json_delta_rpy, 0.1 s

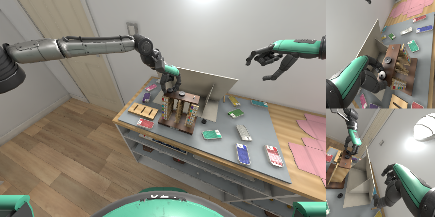R 469 -339 340, 28 22 -94, 72 60 35, 41, tips 15 9 117, 15 86 118, 6 44 75, -10 40 66, -22 39 59. L 505 -31 228, 0 2 -100, -42 91 1, 33, tips 15 -23 124, 24 -71 125, 7 -71 126, -10 -40 66, -21 -40 59. Base. Head 0 45. Camera 100 0 540, 68 0 -74, 0 -100 0

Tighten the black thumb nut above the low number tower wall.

{"left": {"position": {"x": -0.6, "y": 0.3, "z": -0.7}, "rotation": {"roll": -0.1, "pitch": 0.2, "yaw": 8.9}, "grip": 0.28, "thumb": {"thumb_x": -0.1, "thumb_y": -4.5, "thumb_z": 0.0}, "index": {"index_x": -1.0, "index_y": 5.0, "index_z": 0.0}, "middle": {"middle_x": 0.0, "middle_y": 6.3, "middle_z": 0.0}}}
